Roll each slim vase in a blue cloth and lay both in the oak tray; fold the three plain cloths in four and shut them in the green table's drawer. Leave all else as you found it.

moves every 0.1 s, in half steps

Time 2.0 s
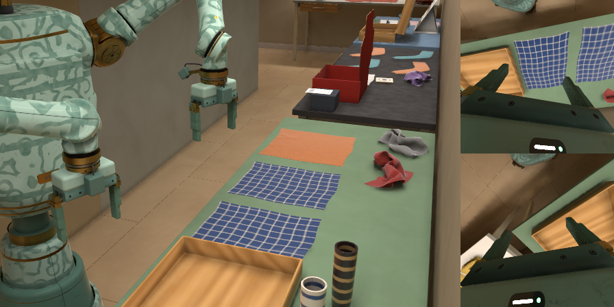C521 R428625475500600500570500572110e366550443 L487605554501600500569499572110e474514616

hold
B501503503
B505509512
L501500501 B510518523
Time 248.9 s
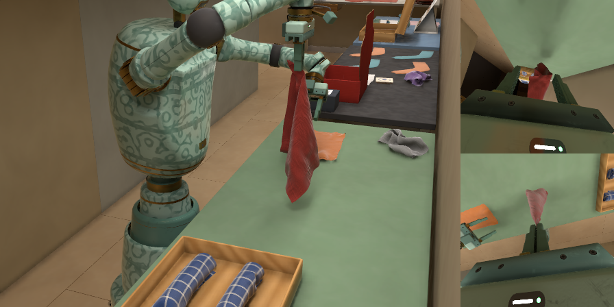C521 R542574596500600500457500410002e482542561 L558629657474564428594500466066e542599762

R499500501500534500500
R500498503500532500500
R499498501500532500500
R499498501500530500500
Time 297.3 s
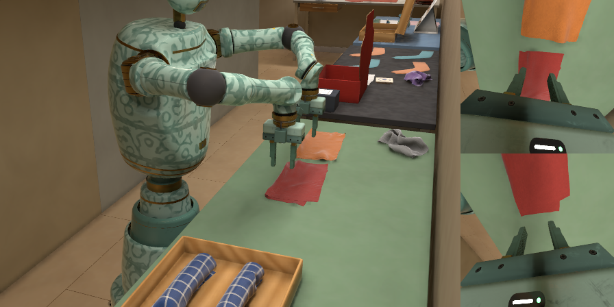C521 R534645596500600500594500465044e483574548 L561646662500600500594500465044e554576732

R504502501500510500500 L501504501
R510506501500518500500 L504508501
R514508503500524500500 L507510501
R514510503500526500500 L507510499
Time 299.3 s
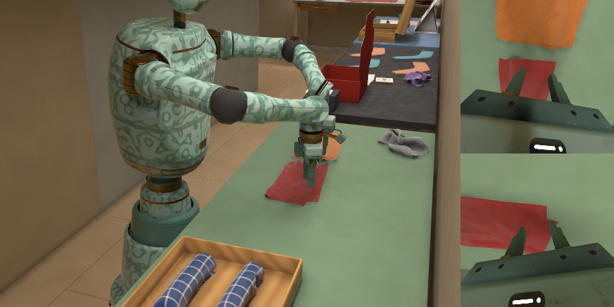C521 R555660600500600500501500400047e495589561 L570662662500600500594500465047e554587729

R518522504499536499500 L506518500
R518520504500536500500 L506518500
R518520504501532499500 L504516499
R516518504500528497500 L504514499
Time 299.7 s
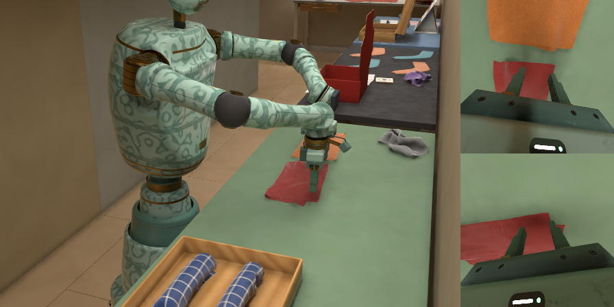C521 R559665601500600500476500403047e498593564 L572666662500600500594500465047e554590728

R511516503499524499500 L503512500
R510510504500518500500 L501510501
R506506503500510500500
L500500500
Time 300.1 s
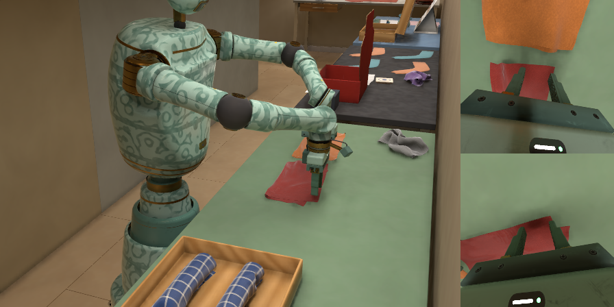C521 R561667601500600500465500406047e499595567 L572668662500600500594500465047e554591727

hold
hold
R499504501 L499506499
R499512501 L499512499
R499518501 L499518501
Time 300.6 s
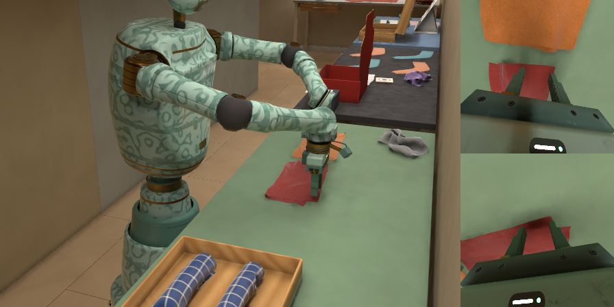C521 R561668601500600500465500406047e499596567 L572669662500600500594500465047e554592727

R500520503 L499520501
R500518503 L500518500
R499514501 L500514500
R499506501
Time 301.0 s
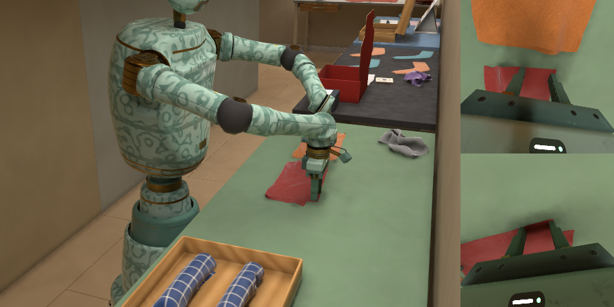C521 R561672602500600500465500406047e499598568 L572673662500600500594500465047e554594726

hold
hold
R500504503500500500493 L496504501500500500493
R500504506500500500490 L496504501500500500490
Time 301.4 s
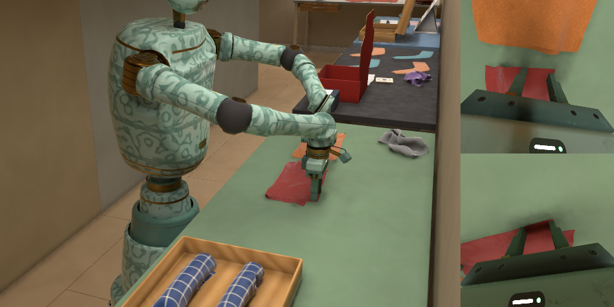C521 R561672602500600500465500406037e499598568 L572673662500600500594500465037e554594727

R500504506500500500490 L496504501500500500492
R501504504500500500490 L497504503500500500490
R501504504 L497504503
R501504504499500501490 L497504503500500500492
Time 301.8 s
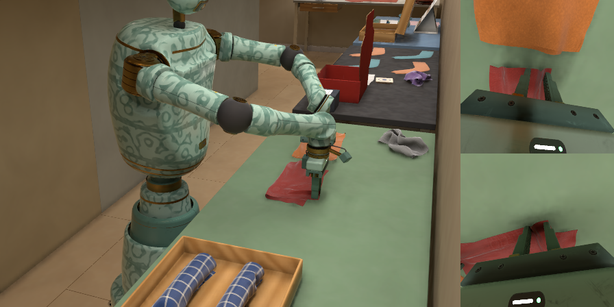C521 R561672603500600500465501406023e500598569 L571673662500600500594500465020e554594727

R501504504499500501493
R501504504500500500490 L497504503500500500494
hold
R500504503499500499495 L496504504500500500494
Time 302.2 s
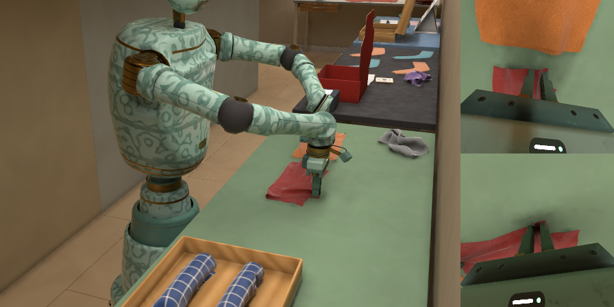C521 R562672604500600500465500406008e500598570 L571673662500600500594500465007e554594727

L494504503
R500504503
L497504503
hold
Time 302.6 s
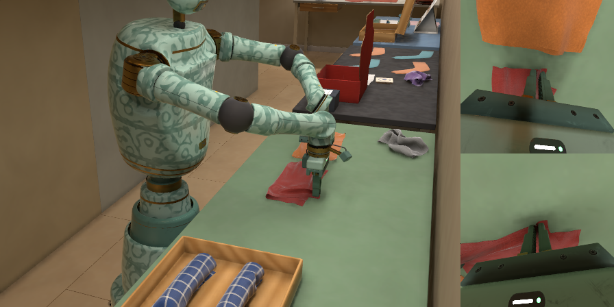C521 R562672604500600500465500406007e500598570 L570673662500600499594500465007e554594728

R500504500500500500495
hold
hold
L497504503
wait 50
R496496501 L496498504
